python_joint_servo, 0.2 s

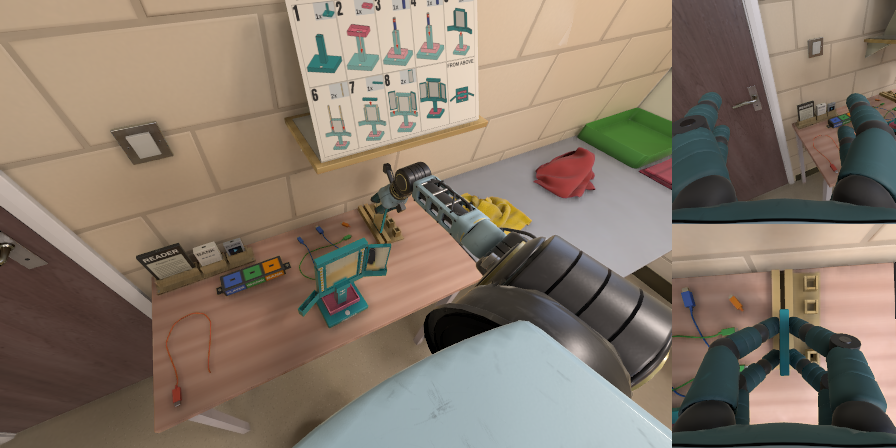R joints 3 46 4 75 43 -57 96, 497 -556 141, 45 -15 -88, -32 -95 0, 1, tips 19 -8 130, 19 9 131, -19 8 131, -19 -9 130. L joints -10 14 72 123 -73 94 -148, 336 424 477, 84 -54 -7, -54 -83 -16, 112, tips 19 66 131, 19 -66 131, -19 -66 131, -19 66 131. Torso joints 840. Base. Head -39 50. Camera 112 -49 776, 50 -41 -76, -63 -78 0
right.servo_j([0.055, 0.797, 0.070, 1.306, 0.746, -0.997, 1.670])
right.gripper.move(0.001)
right.move_thumb(0.019, -0.008, 0.130)
right.move_index(0.019, 0.009, 0.131)
right.move_middle(-0.019, 0.008, 0.131)
right.move_ring(-0.019, -0.009, 0.130)
left.servo_j([-0.179, 0.241, 1.258, 2.149, -1.273, 1.642, -2.578])
left.gripper.move(0.112)
left.move_thumb(0.019, 0.066, 0.131)
left.move_index(0.019, -0.066, 0.131)
left.move_middle(-0.019, -0.066, 0.131)
left.move_ring(-0.019, 0.066, 0.131)
torso.move(0.840)
base.move(0.000, 0.000, 0.000)
head.move(-0.682, 0.866)

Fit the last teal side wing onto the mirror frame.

right.servo_j([0.044, 0.801, 0.074, 1.321, 0.750, -0.997, 1.669])
right.gripper.move(0.000)
right.move_thumb(0.019, 0.020, 0.112)
right.move_index(0.019, -0.032, 0.098)
right.move_middle(-0.019, -0.032, 0.097)
right.move_ring(-0.019, 0.030, 0.099)
left.servo_j([-0.179, 0.241, 1.259, 2.149, -1.273, 1.643, -2.578])
